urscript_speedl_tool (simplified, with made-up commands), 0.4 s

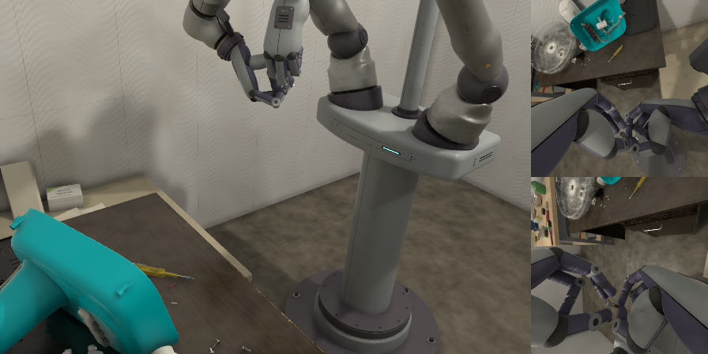R 83 340 999, 99 4 -12, -10 85 -51, 0, tips 17 42 113, 24 56 114, 5 32 79, -11 27 70. L 59 306 979, 25 81 52, 24 -58 78, 16, tips 17 -35 137, 24 -68 138, 6 -68 137, -11 -31 88. Camera 1340, 3 49 87, 100 -5 0

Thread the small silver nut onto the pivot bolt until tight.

right: speedl(in_tool([0.000, 0.000, 0.000, 0.00, 0.00, 0.00]), a=5)
right: rq_move(255)
right: set_thumb([0.000, 0.000, 0.000])
right: set_index([0.000, 0.000, 0.000])
right: set_middle([0.000, 0.000, 0.000])
right: set_ring([0.000, 0.000, 0.000])
left: speedl(in_tool([0.000, 0.000, 0.000, 0.00, 0.00, 0.00]), a=5)
left: rq_move(242)
left: set_thumb([0.000, -0.016, 0.000])
left: set_index([0.000, 0.012, 0.000])
left: set_middle([0.000, 0.008, 0.000])
left: set_ring([0.000, 0.000, 0.000])
